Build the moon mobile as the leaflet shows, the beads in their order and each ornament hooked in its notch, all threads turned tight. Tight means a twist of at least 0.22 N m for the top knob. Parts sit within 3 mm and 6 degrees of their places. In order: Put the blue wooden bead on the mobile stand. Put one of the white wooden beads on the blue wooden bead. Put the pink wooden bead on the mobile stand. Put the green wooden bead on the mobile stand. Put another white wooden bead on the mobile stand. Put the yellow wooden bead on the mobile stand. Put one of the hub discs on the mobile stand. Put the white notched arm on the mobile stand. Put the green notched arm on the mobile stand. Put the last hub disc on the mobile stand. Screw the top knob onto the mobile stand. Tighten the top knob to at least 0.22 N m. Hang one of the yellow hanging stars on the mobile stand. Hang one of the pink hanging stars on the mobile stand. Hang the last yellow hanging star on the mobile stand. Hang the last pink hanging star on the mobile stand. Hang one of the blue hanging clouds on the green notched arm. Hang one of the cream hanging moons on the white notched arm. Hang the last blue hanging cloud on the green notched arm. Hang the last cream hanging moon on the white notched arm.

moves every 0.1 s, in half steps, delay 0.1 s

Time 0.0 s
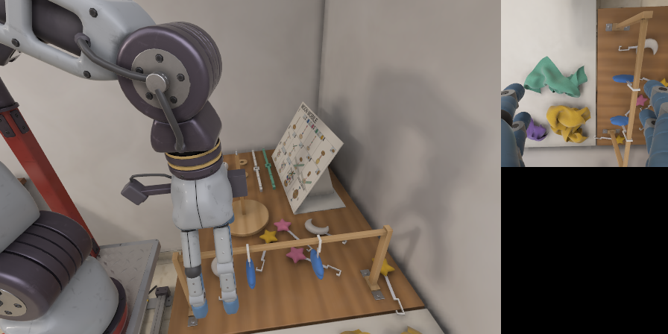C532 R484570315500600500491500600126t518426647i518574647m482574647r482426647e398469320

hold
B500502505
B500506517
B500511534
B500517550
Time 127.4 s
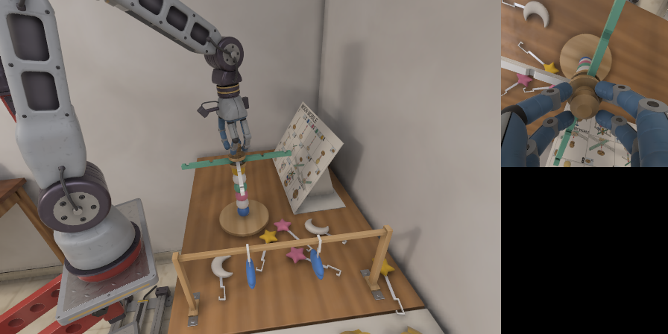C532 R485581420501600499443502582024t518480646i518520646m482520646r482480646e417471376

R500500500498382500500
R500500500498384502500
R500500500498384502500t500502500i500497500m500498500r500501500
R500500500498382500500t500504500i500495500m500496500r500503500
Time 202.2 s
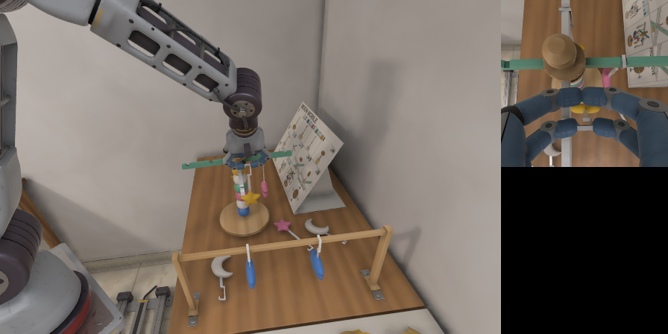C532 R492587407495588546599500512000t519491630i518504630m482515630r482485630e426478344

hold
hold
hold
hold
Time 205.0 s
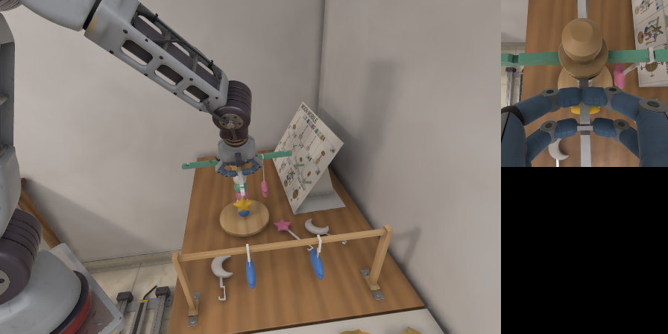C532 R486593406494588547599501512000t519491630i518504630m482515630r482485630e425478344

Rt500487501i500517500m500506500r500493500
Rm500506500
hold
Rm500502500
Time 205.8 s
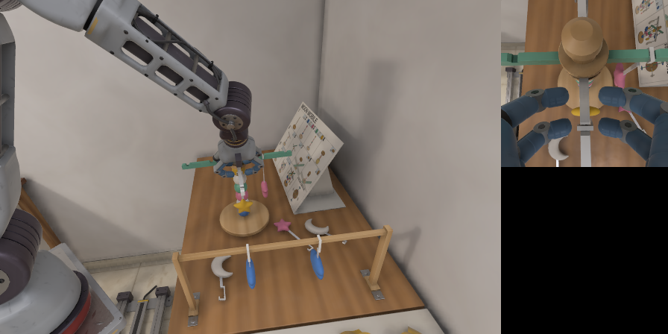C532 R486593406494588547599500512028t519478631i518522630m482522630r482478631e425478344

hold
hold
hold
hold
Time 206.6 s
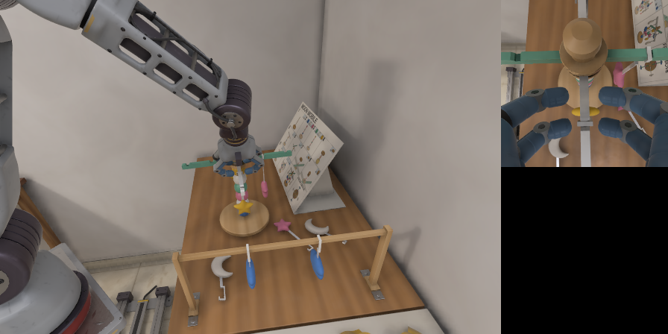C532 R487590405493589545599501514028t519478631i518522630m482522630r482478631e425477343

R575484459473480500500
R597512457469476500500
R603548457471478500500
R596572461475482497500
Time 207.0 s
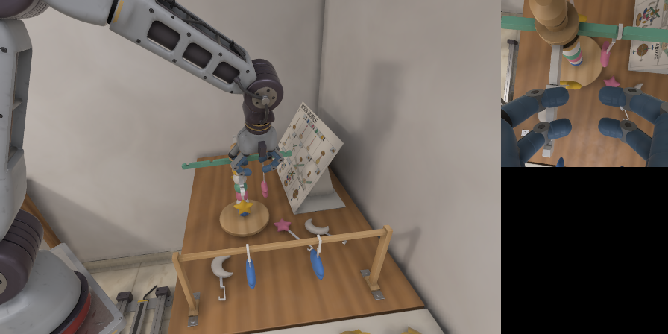C532 R504589396488596527596504528028t519478631i518522630m482522630r482478631e438485347

R584594463478486492500
R576604463481488488500
R568612463482486483500
R562616464480484482500
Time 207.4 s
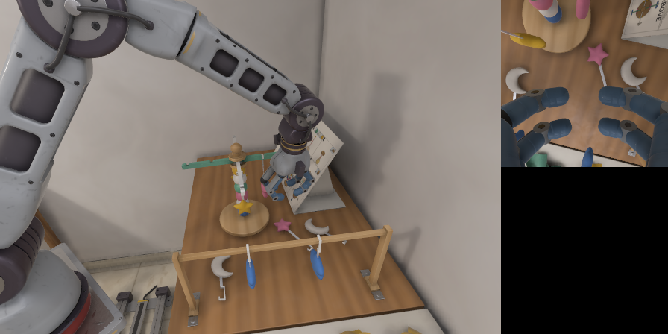C532 R519606388490599513593505536028t519478631i518522630m482522630r482478631e451494350

R556618465478482482500
R553620470478480482500
R544618474480480484500
R533612481483484487500
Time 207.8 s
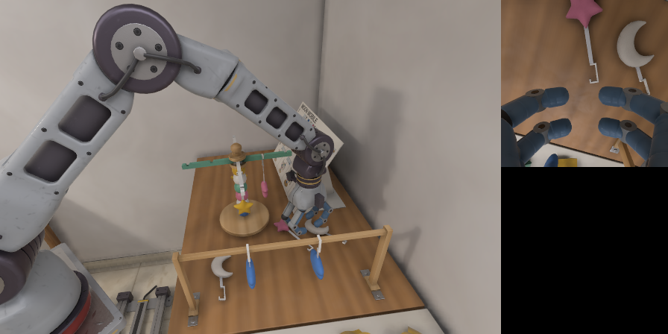C532 R532630380501600497588501548028t519478631i518522630m482522630r482478631e464508355

R520588490488490492500
R509560496493494495500
R502530500
hold
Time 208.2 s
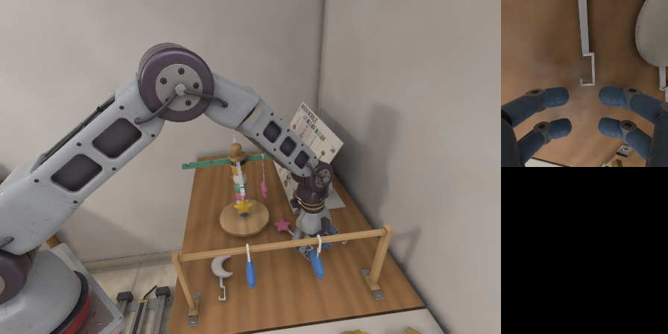C532 R537649377507599488583501555028t519478631i518522630m482522630r482478631e471520359

hold
R500500500
hold
R500504502500498500500
R501510504500496500500
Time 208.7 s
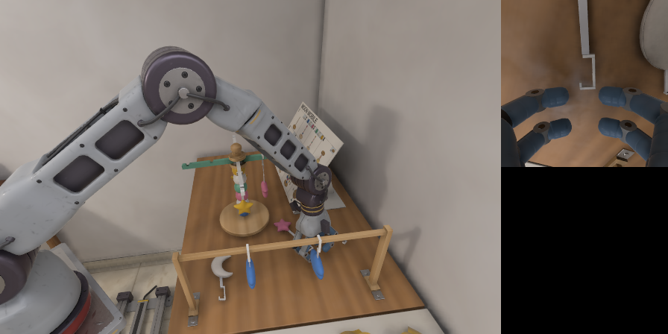C532 R537649377508599488583500555028t519478631i518522630m482522630r482478631e471520359

R503518505500496500500
R503520505500496500500t500504499i500499500m500499500r500502500
R501518504t500507499i500495500m500495500r500505500
R500514502t500506500
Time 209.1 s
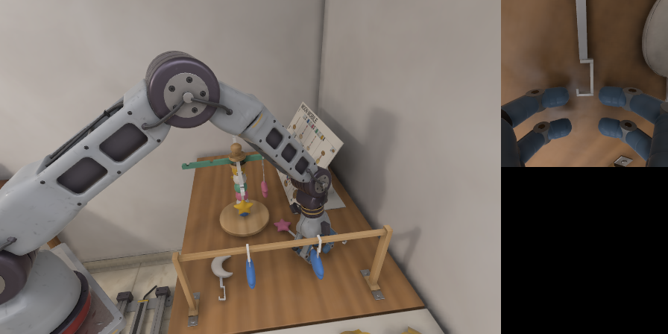C532 R538652378508599489582500557027t519479631i518522630m482522630r482478630e473523360

R500508500i500495500m500495500r500505500
Rt500502500i500495500m500495500r500505500
Ri500495500m500495500r500505500
Rt500497500i500500501m500495500r500505500
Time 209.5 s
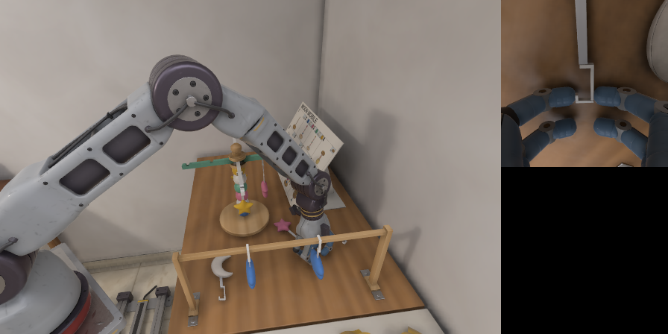C532 R538654378508599489582500558016t519484631i518516630m482516630r482484631e473524360

Rt500497500i500501500m500495500r500505500
Rm500495500r500505500
Rm500495500r500505500
Rm500495500r500505500
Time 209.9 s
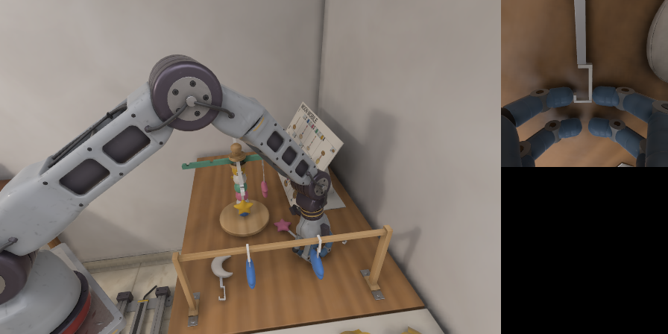C532 R538654378508599489582500558018t519482631i518516631m482510630r482491631e473524360

Rm500495500r500505500
Rt500503499i500498499m500499499r500501499
Ri500497499
Rt500503500r500501499
hold
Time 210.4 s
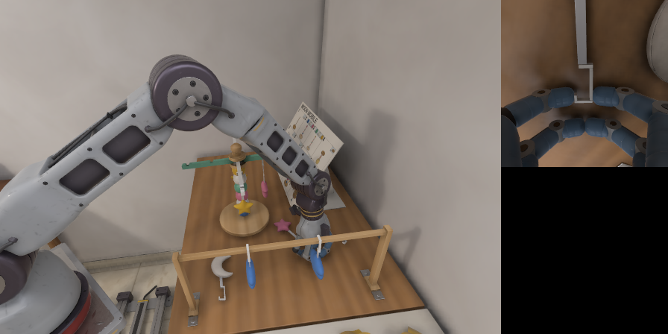C532 R538654378508599489582500558015t519484630i518515630m482507630r482493630e473524360

Rm500499500
hold
hold
R500492500
R500480500500500498500
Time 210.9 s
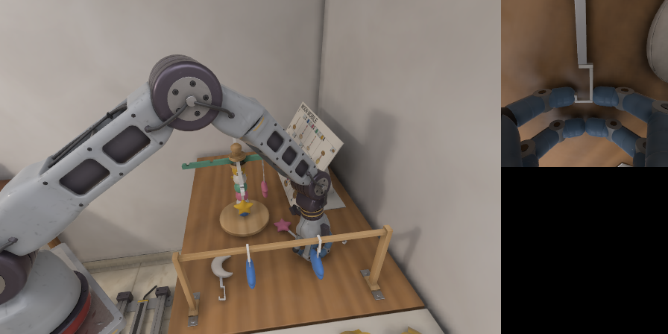C532 R538654378508599489582500558015t519484631i518515630m482507630r482493631e473524360

R500460500497500497500
R500444500495500497500
R500424502493500495500
R500414500488502492500
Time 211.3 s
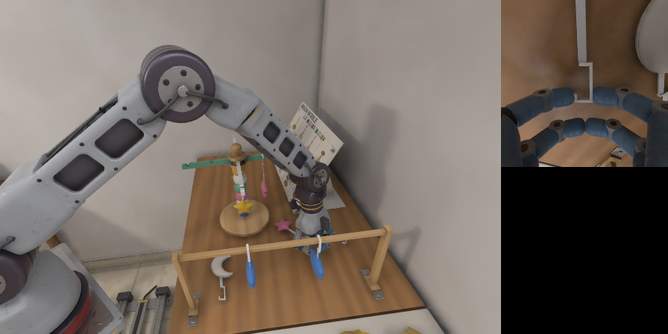C532 R538647378510599487582500558015t519484631i518515630m482507631r482493631e470519360

R498406500486502491500
R498408502486502493500
R500410502488504492500
R502420500488504492500
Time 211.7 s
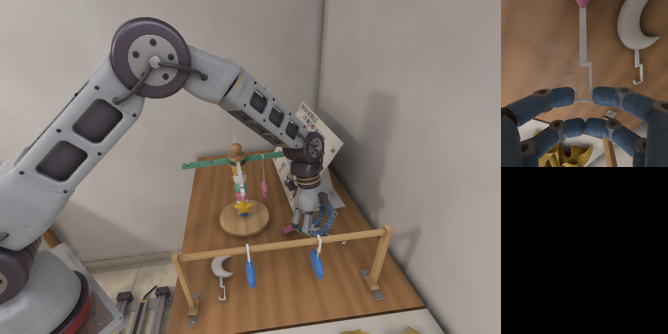C532 R538628378515597479582500557015t519484631i518515630m482507631r482493631e462508360

R500440500490502494500
R500462502493500497500
R500482500
R500494500
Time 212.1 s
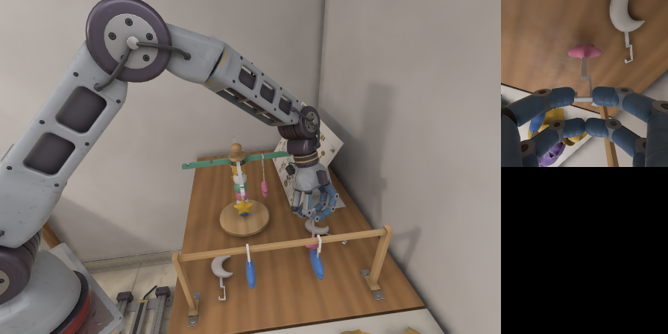C532 R538615378519594472583500556015t519484631i518515630m482507631r482493631e457503360

Rt500502499i500498500m500498499
Rr500502499
R500498500t500503499i500497500m500497499r500503499
R495484503t500505498i500494498m500495498r500505497
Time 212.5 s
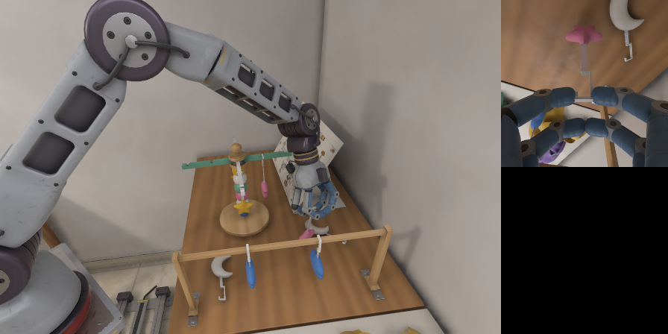C532 R538614378519594472583500556014t519485631i518515631m482507630r482493631e457503360

R490464508502498500500i500493497m500494497r500505497
R481436514504496499500r500506497
R474414520506494499500
R468394523510494498500
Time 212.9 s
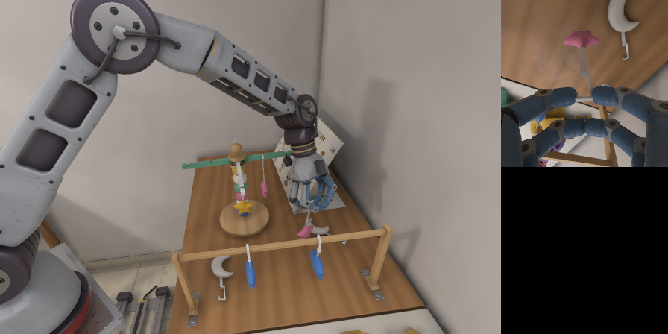C532 R535605380520594474582499557013t519486631i518515631m482506630r482494630e450496358

R467388528514496499500
R465386528516498501500
R466390530520498500500
R464392532523496501500
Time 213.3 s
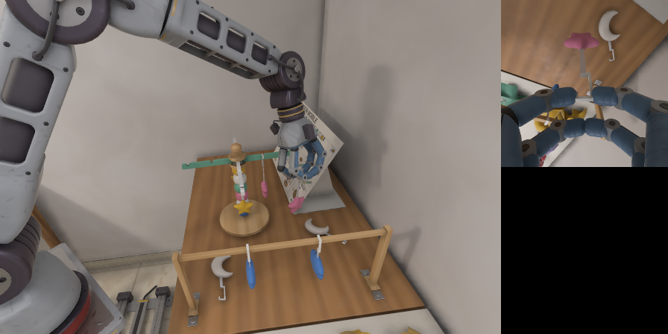C532 R529585385521596483580493559013t519486631i518515631m482506630r482494630e440488354

R460394535527494500500
R455398540529492502500
R448402542529488502500
R439414548527482502500
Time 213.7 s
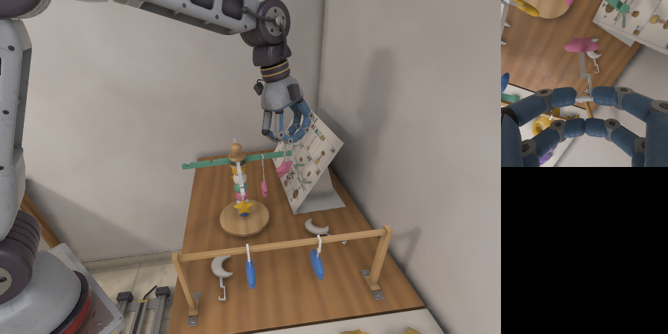C532 R521562393522598501578482560013t519486631i518515631m482506630r482494630e427479347

R429422552527476500500
R420440556524468499500
R413458560520460496500
R407486563512456491500
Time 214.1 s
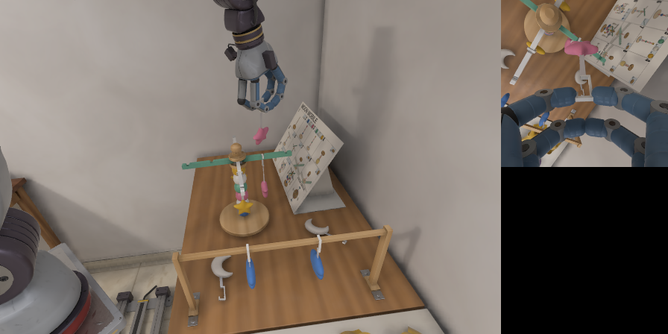C532 R506546405520595523567470568013t519486631i518515631m482506630r482494630e414474341

R407510563505454485500
R413538560495456478500
R420560556487458476500
R431582550478462474500
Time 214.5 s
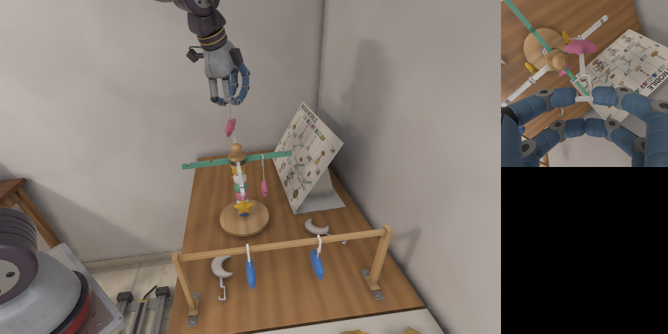C532 R487547418521592533539462584013t519486631i518515631m482506630r482494630e403471338

R441596541473468471500
R452606533469472470500
R458610523467474470500
R467606509465476471500
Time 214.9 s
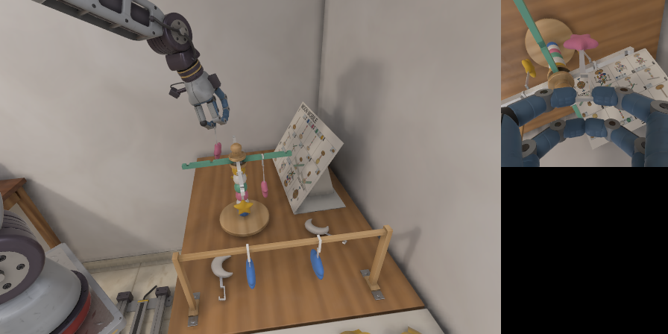C532 R474569427535592519507477597013t519486631i518515631m482506630r482494630e402472347

R476594495467478472500
R487570486475482479500
R492544483485486487500
R497518488492492493500
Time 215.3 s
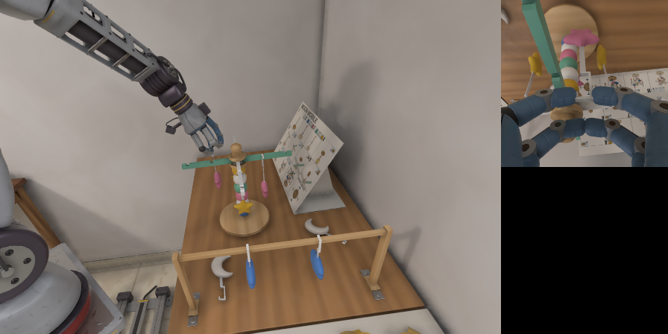C532 R470586426547588508491496600013t519486631i518515631m482506630r482494630e404474355

R499506496
hold
hold
R502500491502500502500t500505497i500491495m500493496r500507496
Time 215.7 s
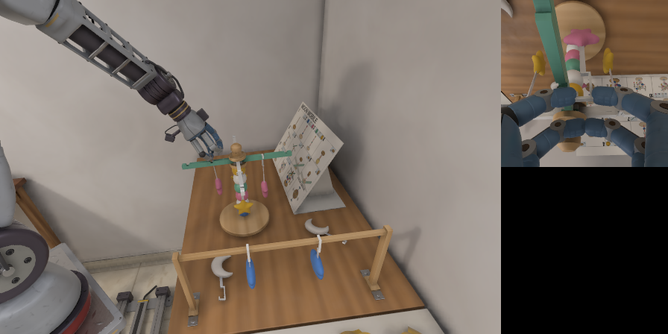C532 R470588424550586507488500599013t519486631i518515631m482506630r482494630e404475356

R503500485t500510495i500484491m500487492r500513492
R504502479502498502500t500514491i500478486m500481486r500519486
R505504476502498502500
R504506479t500514491r500519486
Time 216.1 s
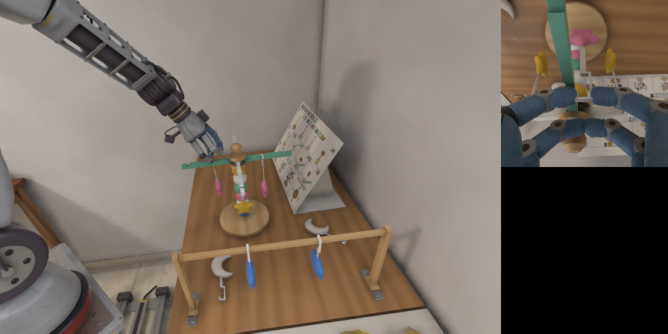C532 R470588422549587508487498599011t519486630i518514631m482505630r482495630e403474353

R501510485t500514492m500481487
R501516494
R502518498
R500516500
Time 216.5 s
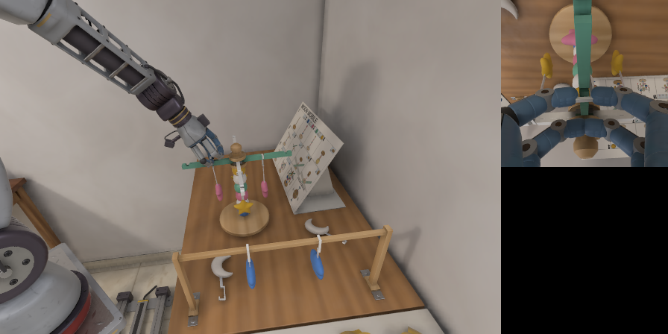C532 R471590419549587509487497599011t519487630i518514631m482505630r482495630e404474352

R500512500t500510494i500483490m500485490r500515490
Rt500503498i500493497m500494497r500506497
Rt500499500i500499500m500499500r500501500
R500500500i500501500m500501500r500499500
